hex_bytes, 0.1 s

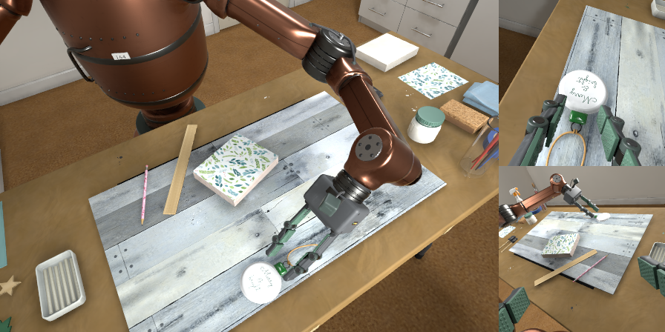R -560 326 482, 86 48 -19, -28 12 -95, 138. L 37 579 241, -60 71 -37, -53 -1 85, 46. Camera 626, -4 77 64, 100 6 0

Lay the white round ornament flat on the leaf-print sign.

8008008008008008000007F77F9817800800800AA6
